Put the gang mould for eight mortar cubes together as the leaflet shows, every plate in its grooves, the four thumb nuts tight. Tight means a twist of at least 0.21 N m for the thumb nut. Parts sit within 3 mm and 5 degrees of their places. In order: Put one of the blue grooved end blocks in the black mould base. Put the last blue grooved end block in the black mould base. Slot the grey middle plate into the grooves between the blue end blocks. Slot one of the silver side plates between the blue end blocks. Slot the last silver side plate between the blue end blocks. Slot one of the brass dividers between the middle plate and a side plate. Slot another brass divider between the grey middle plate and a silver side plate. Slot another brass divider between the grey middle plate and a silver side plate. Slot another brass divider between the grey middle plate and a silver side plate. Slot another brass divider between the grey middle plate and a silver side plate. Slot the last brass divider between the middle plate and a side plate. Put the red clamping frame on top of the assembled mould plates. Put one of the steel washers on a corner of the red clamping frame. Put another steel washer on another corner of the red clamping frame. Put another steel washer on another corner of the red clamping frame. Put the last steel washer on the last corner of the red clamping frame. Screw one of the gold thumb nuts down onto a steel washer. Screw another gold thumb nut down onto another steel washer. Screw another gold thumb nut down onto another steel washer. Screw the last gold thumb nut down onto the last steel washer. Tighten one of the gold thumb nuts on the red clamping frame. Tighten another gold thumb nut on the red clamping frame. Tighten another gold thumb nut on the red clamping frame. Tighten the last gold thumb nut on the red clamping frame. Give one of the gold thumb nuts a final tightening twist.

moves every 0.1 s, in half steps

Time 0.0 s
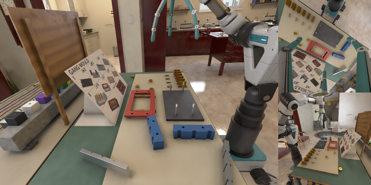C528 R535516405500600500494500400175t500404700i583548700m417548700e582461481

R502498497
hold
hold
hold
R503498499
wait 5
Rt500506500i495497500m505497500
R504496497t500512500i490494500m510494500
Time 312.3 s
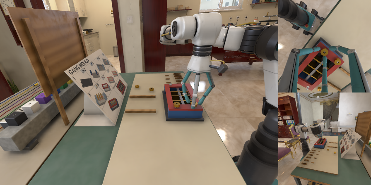C528 R553579372500600500402500481037t500475699i522512699m479513699e543520458

R504498497502364501500
R503498499500364500500e503514504
R501498498500388500500
R503498499500430500500
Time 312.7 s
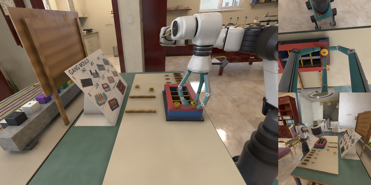C528 R553578372500600500443500418037t500475699i522512699m479513699e542522458

hold
hold
hold
hold
Rt500502500i498499500m501499500
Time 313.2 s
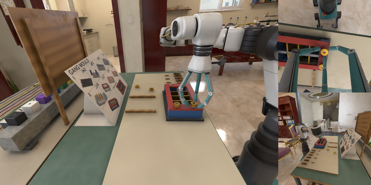C528 R553579372500600500454500411037t500475699i522512699m479513699e542523458

R501500498502508501500t500507500i493496500m506496500
R501500498500544500500t500511500i490495500m509494500
R501500498500586500500t500501500i497499500m502499500
R501498498500618500500t500507497i491495496m508495496e505492512
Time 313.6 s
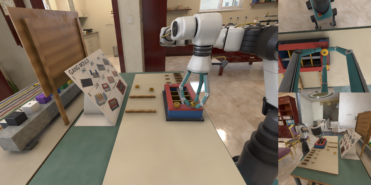C528 R553579372500600500430500428025t500481699i516509700m484510699e542523458

R501498498500630500500t500515494i481490491m517489492
R501498498500634500500t500516494i478490491m519488492
R503496499499636502500t500512496i481493493m515490494e507482508
R503496499499636502500t500514495i479492492m517488493
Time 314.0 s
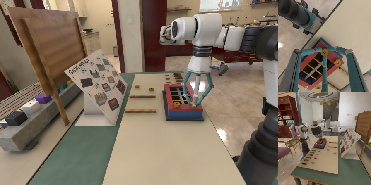C528 R553579372500600500401500488021t500483698i516507698m486509698e543520458

R501496498500636500500t500516495i476491491m520487492
R501496498500636500500t500517494i475490490m521486491
R501496498500636500500e506486510
R503496499499636502500i476491490
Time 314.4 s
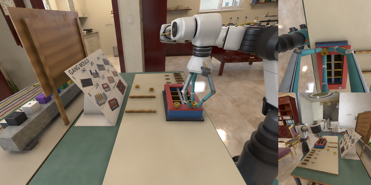C528 R553579372500600500428500569021t500483698i515507698m485509698e543518458

R503496499499636502500
R503496499500636500500
R503496499500636500500e506484510
R503496499500636500500
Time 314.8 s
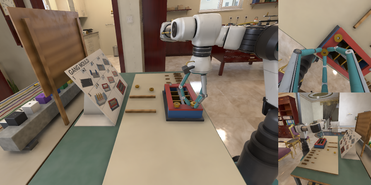C528 R553579372500600500499500600021t500484698i515507698m485509698e543516459

R504496497499636502500
R504496497500636500500
R504496497500636500500t500516495i475491490m522485490e506484506
R504496497500636500500
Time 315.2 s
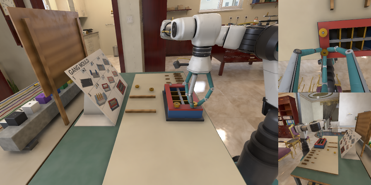C528 R553579372500600500570500571021t500484698i515507698m485509698e544513459

R504496497500634500500
R504496497499634502500
R502496497500636500500e508478507
R502496497500636500500
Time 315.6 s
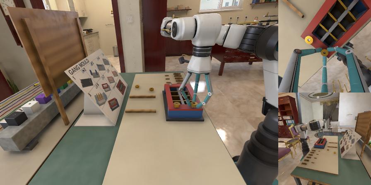C528 R553579372500600500599500511021t500484698i515507698m485509698e545510460

R502496497500636500500
R502496497500636500500
R502496497500636500500i474492490
R502496497500636500500
